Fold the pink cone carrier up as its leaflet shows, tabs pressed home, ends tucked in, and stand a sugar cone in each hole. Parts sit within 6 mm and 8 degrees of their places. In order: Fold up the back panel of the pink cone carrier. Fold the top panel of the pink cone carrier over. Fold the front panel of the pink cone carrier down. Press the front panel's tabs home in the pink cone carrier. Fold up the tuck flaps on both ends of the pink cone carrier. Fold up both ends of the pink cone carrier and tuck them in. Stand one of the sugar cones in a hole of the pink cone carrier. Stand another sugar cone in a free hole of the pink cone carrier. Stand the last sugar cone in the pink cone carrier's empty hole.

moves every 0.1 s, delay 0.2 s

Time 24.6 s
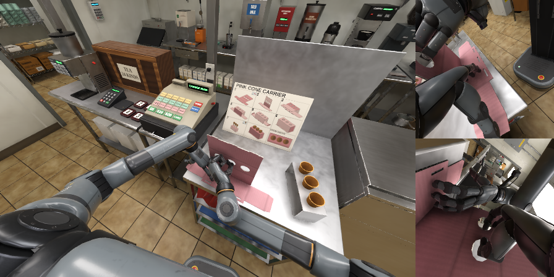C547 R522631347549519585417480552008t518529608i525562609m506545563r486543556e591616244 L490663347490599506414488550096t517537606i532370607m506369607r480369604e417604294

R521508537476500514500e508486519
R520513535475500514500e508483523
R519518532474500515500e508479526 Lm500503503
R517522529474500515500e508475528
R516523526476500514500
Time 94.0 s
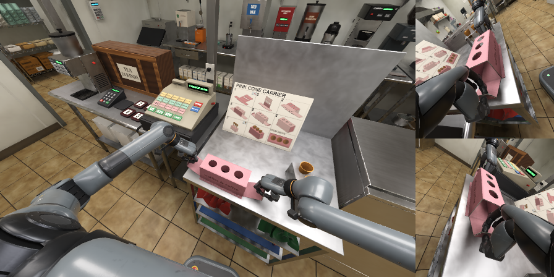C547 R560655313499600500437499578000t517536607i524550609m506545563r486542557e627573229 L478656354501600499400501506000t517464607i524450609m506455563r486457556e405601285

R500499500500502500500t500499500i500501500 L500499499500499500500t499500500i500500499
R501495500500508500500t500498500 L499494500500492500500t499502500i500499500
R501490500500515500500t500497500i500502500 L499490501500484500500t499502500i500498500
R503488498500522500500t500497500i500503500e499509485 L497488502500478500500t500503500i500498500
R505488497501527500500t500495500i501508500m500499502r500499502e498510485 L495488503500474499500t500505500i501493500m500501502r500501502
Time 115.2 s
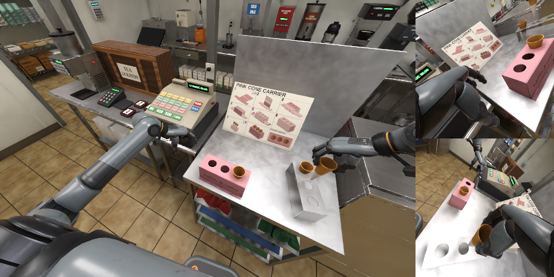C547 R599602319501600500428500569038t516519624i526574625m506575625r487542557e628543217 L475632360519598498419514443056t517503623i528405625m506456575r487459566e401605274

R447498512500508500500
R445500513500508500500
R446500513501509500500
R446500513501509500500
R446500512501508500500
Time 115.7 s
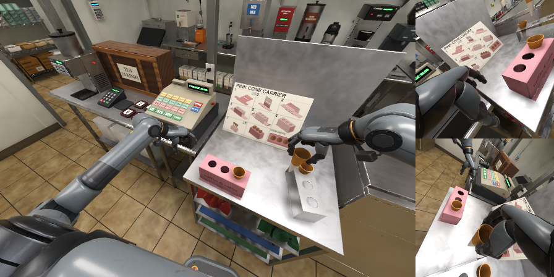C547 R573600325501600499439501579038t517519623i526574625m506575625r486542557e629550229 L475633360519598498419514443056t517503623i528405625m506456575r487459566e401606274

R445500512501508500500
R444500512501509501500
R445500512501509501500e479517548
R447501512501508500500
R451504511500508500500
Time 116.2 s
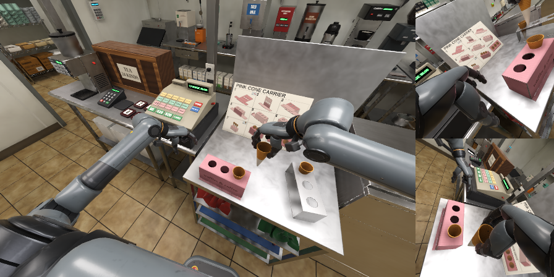C547 R543600331500600500452500588038t517519623i526574625m506575625r486542557e621562253 L475633360519598498419514443056t517503623i528405625m506456575r487459566e401606274

R457510509500508500500
R470520506501505500500
R483526504
R492522501t502510498
R497512500
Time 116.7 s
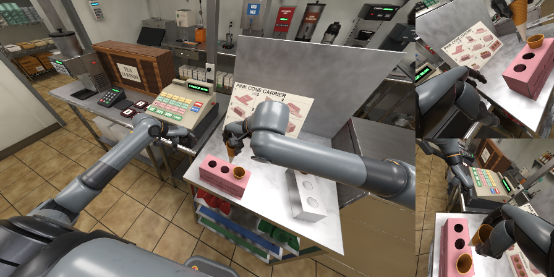C547 R521606336501600499463501593038t517519623i526574625m506575625r486542557e609570269 L475633360519598498419514443056t517503623i528405625m506456575r487459566e402605273

R499505500
hold
hold
hold
R498519497501500500500
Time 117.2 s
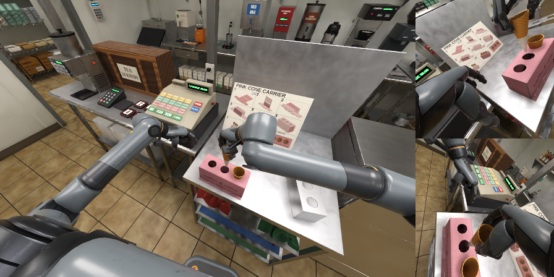C547 R520611337500600500463500593038t518520623i526574625m506575625r486542557e608572269 L475633360519598498419514443056t517503623i528405625m506456575r487459566e401606274

R496539494503500500500e499521492
R497548495e498523491
R499546498e497521492
R499534499
R500519499
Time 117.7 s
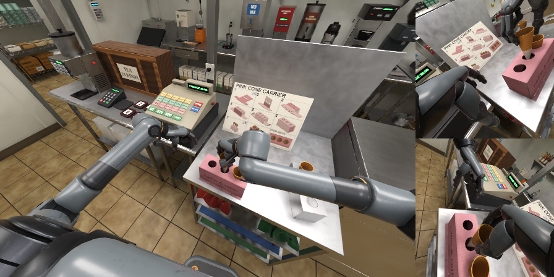C547 R518627335500600502463498593038t518520623i526574625m506575625r486542557e607581266 L475633360519598498419514443056t517503623i528405625m506456575r487459566e401606274

R500511500
R500508500
R500506499
Rt500507499i500496499m500496499
R500501500t500502500i500499500m500498500
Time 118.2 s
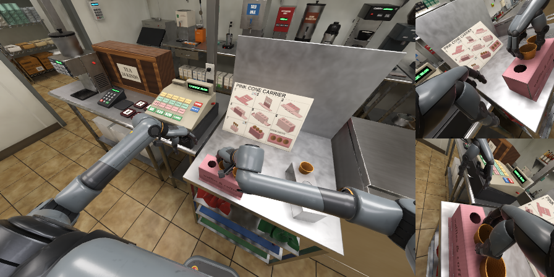C547 R518636335500600502463498593038t518520623i526574625m506575625r486542557e606585265 L475633360519598498419514443056t517503623i528405625m506456575r487459566e401606274

Rt500499500i500501500m500501500
Rt500499500i500502500
Rt500499500i500502500m500502500
Rt500498500i500503500m500503500
Rt500494500i501506500m500506500r500499502
Rt500490500i501510500m500509500r500499505
Rr500499505
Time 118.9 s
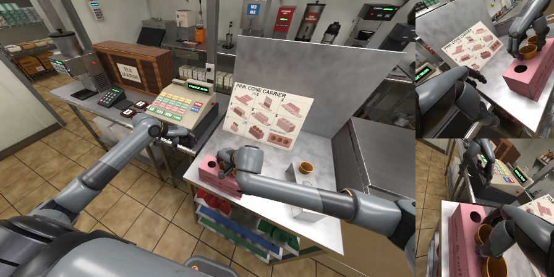C547 R518637335500600502463498593044t517517623i526577625m506578625r486542557e606585265 L475633360519598498419514443056t517503623i528405625m506456575r487459566e401606274

Rr500499506
Ri500501500r500499505
hold
R501496500t500499500i500501500m500502500r500500502
R505477500
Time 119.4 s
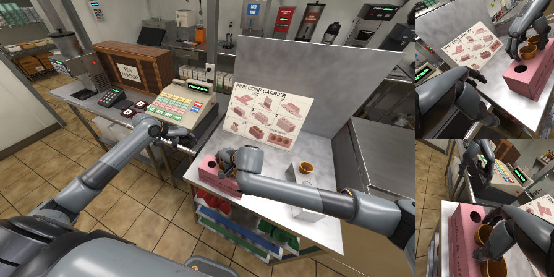C547 R518637335500600502463498593062t517507623i527586625m506586625r487540565e606585265 L475633360519598498419514443056t517503623i528405625m506456575r487459566e401606274

R513459500r500500501
R529463499e521473489
R544478499499500500500e528472477
R557491499
R566499499
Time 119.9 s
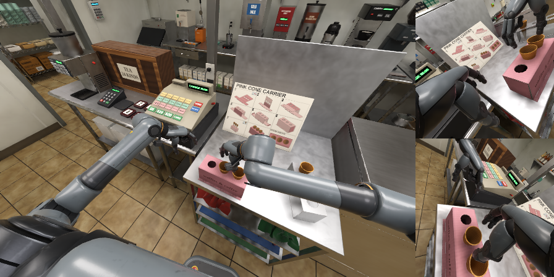C547 R528623335501600503463498593064t517507623i527587625m506588625r487540567e615574260 L475633360519598498419515443056t517503623i528405625m506456575r487459566e402606273

R569504499499500500500
R568504500
R568504500499500500500
R567504499498500500500
R568503499
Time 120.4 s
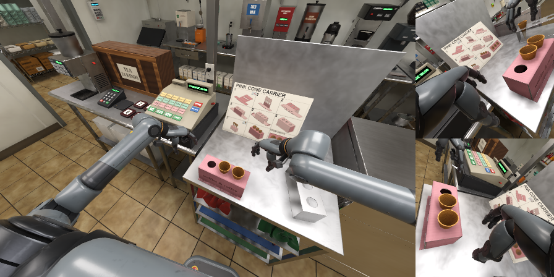C547 R563623335500600502463498593064t517507623i527587625m506588625r487540567e627562238 L475633360519598498419515443056t517503623i528405625m506456575r487459566e401606274

R567503499e504478480 Le500500500
R565503499499500500500
R558502500
R538502500
R518501500
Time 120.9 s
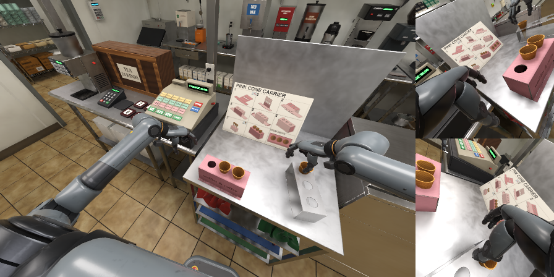C547 R599625335500600500463500593064t517507623i527587625m506588625r487540567e629552228 L475633360519598498419515443056t517503623i528405625m506456575r487459566e401606274

hold
hold
hold
hold
R501510501
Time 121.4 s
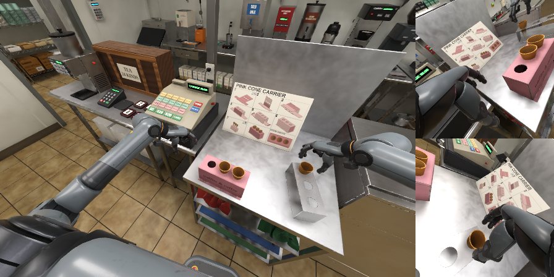C547 R606625335500600500463500593064t517507623i527587625m506588625r487540567e629552228 L475633360519598498419514443056t517503623i528405625m506456575r487459566e401606274

R502519501500499500500
R501520501
R500517500
R499515500
R500514500t500504500i500497500m500497500
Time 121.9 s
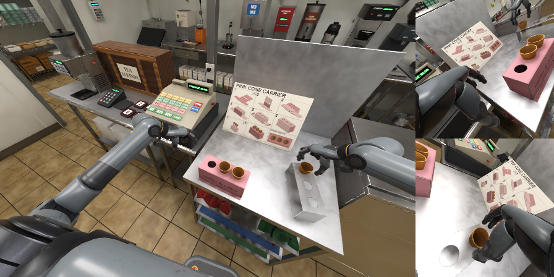C547 R607632335500600500462500593064t517507623i527587625m506588625r487540567e629556229 L475633360519598498419514443056t517503623i528405625m506456575r487459566e401606273

R500509499t500509500i499492500m500492500
Rt500513500i499488500m500488500
Rt500511500i499489500m500488500
Rt500503500i500499500m500499499
Rt500506499i500498499m500498499r500500498
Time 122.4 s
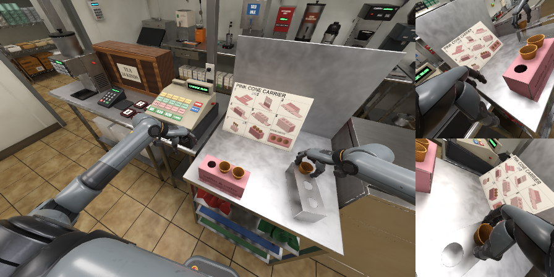C547 R607637335500600500462500593045t517517623i526577625m506578625r487540567e628558230 L475633360519598498419514443056t517503623i528405625m506456575r487459566e401606273

R500496500t500509498i500496499m500497498r500500497
R500476500m500496499
R501453501t501508499i500494500m500495499r500500497
R500442500t501508499r500500497
R498442500r500500497e499475493
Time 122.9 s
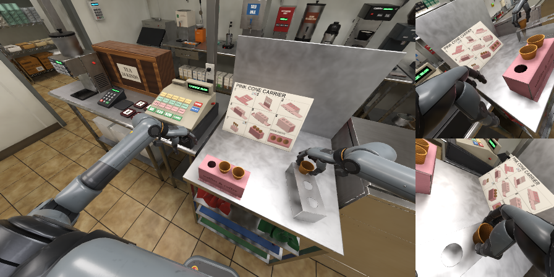C547 R607630335500600500463500593039t517520623i526576624m506576624r487540564e629553228 L475633360519598498419514443056t517503623i528405625m506456575r487459566e401606273

R494448500t501509499r500500497
R487456502
R473470503r500501497
R460483504
R450493505
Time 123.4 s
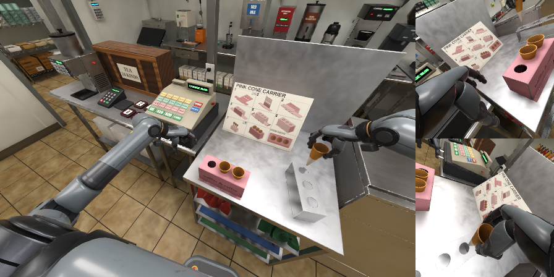C547 R600602336500600500462500593039t517520623i526575625m506575624r487541559e628544226 L475633360519598498419514443056t517503623i528405625m506456575r487459566e401606274

R444498505r500501499
R442500505
R443500505e495509529
R443500505
R443500505
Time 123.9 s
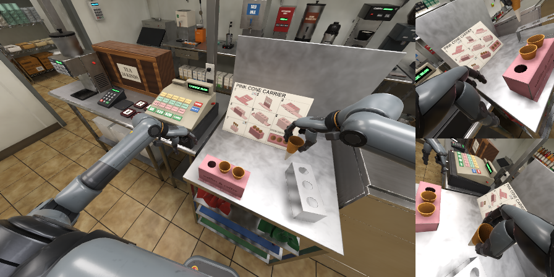C547 R571600338500600499462500593039t517520623i526575625m506575624r487542557e627549238 L475633360519598498419514443056t517503623i528405625m506456575r487459566e401606274

R442500504
R443500505501500500500
R442500505e479511540
R443500505e475508540
R442500504e470506541
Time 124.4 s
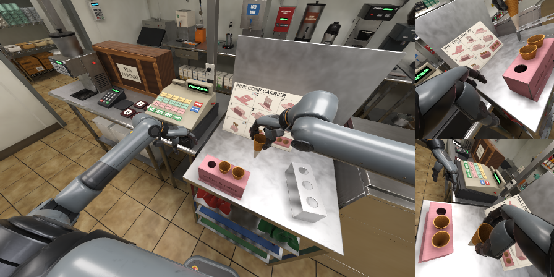C547 R543600340500600500462500593039t517520623i526575625m506575624r487542557e618556259 L475633360519598498419514443056t517503623i528405625m506456575r487459566e401605273

R443501504
R448504504
R454509504
R468520502501500500500
R481526501
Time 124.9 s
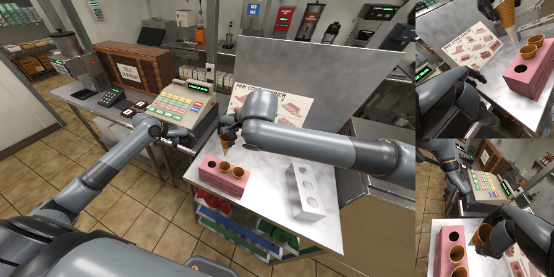C547 R513601343500600499462501593039t517520623i526575625m506575624r487542557e601560278 L475633360519598498419514443056t517503623i528405625m506456575r487459566e402606273

R492522500
R497513499
R499505500
R499501500
hold
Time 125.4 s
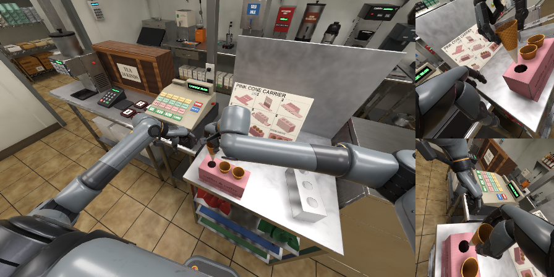C547 R505611343500600500462500593039t517520623i526575625m506575624r487542557e596566281 L475633360519598498419514443056t517503623i528405625m506456575r487459566e401606274

hold
R500520497e499507499
R500540496499500501500
R499548496
R499545498
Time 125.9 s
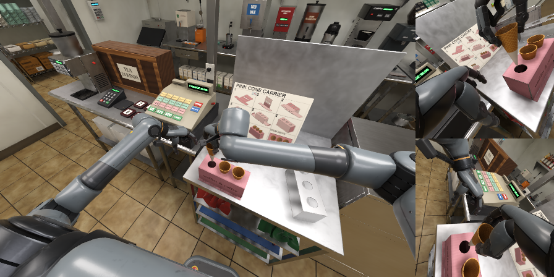C547 R505617343500600500462500593039t517520623i526575625m506575624r487542557e596569280 L475633360519598498419515443056t517503623i528405625m506456575r487459566e401606274

R499534499
R500520499
R500511499
R501508500
R500506500
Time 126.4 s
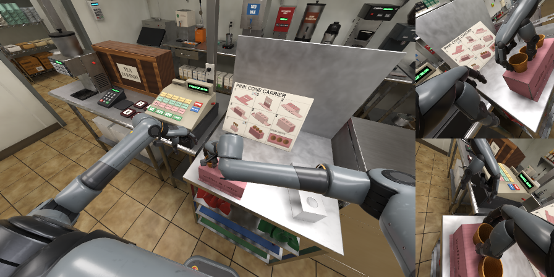C547 R504635342499600499462501593039t517520623i526575625m506575624r487542557e595578278 L475633360519598498419514443056t517503623i528405625m506456575r487459566e401606273

R500503500t501507499i500496499m500497500
R500501500t500502500i500499500m500499500
Rt500499500i500501500m500501500
Rt500499500i500501500
Rt500498500i500502500m500502500
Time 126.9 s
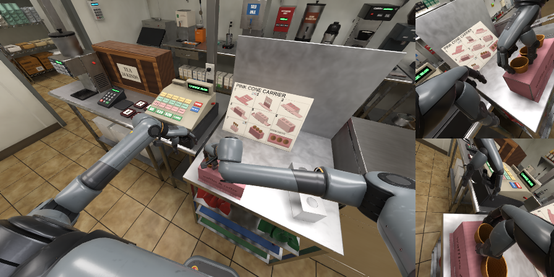C547 R504637342499600499462501593041t517519623i526576625m506576624r487542557e595579278 L475633360519598498419514443056t517503623i528405625m506456575r487459566e401606273

Rt500498500i500503500m500503500
Rt500494500i501506500m500506500r500499501
Rt500490500i501509500m500509500r500499505
Rm500506500r500499505
Rr500499506
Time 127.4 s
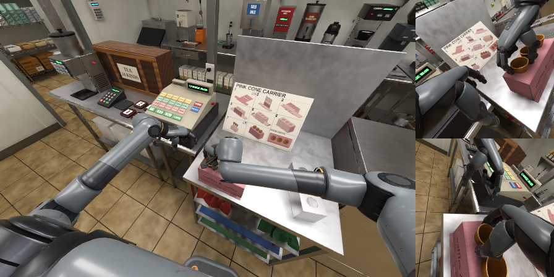C547 R504637342499600499462501593050t517514623i527581625m506581624r487542558e595579278 L475633360519598498419514443056t517503623i528405625m506456575r487459566e401606273

Ri500501500m500501500r500499505
hold
R501496500t500498500i500501500m500502500r500500502
R503478499t500493500i501507500m500508500e506485502
R508460496t500490500i501510500m500511500e512475501
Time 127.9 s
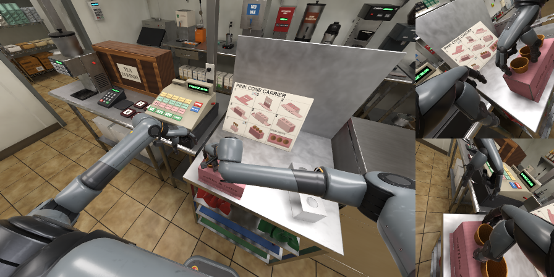C547 R504637342499600499462501593062t516507623i527586625m506586624r487540566e595579278 L475633360519598498419514443056t517503623i528405625m506456575r487459566e401606273

R519459491m500508500
R530469486
R543480481
R551488478
R554492476e539480455
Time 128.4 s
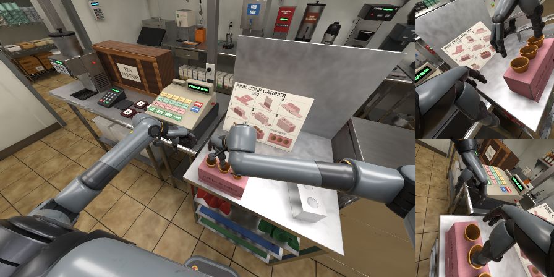C547 R515620338499600500462500593083t516497623i528596625m506596624r487540566e608568271 L475633360519598498419515443056t517503623i528405625m506456575r487459566e402606273

R554493475500500499500
R551493477
R544493480
R530496486
R515498493
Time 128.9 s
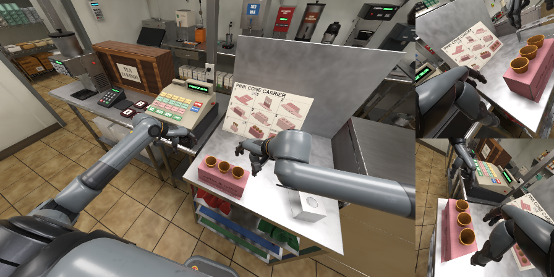C547 R542615326500600501462499593083t516497623i528596625m506596624r487540566e625557246 L475633360519598498419515443056t517503623i528405625m506456575r487459566e401606274

R506500499
hold
hold
R500500499
hold
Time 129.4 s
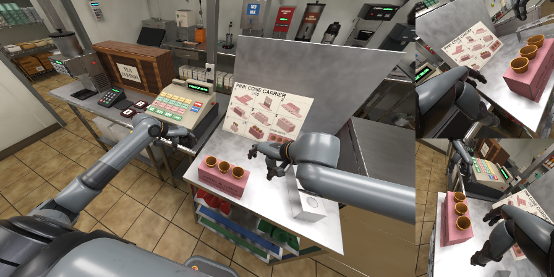C547 R549614323500600500462500593083t516497623i528596625m506596624r487540566e626555241 L475633360519598498419514443056t517503623i528405625m506456575r487459566e401606273

hold
hold
hold
hold
hold
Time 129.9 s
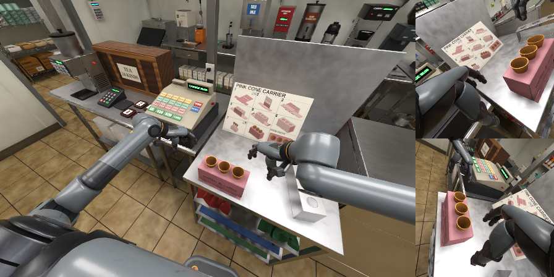C547 R549614323500600500462500593083t516497623i528596625m506596624r487540566e626555241 L475633360519598498419514443056t517503623i528405625m506456575r487459566e401606273

hold
hold
hold
hold
hold
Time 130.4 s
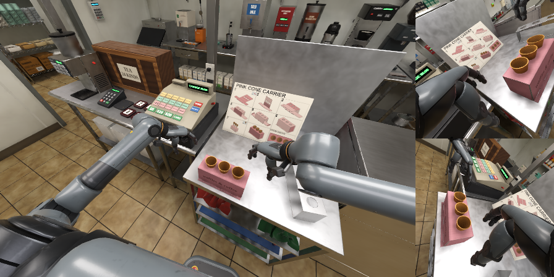C547 R549614323500600500462500593083t516497623i528596625m506596624r487540566e626555241 L475633360519598498419514443056t517503623i528405625m506456575r487459566e401606274

hold
hold
hold
hold
hold
hold
R500500500
done
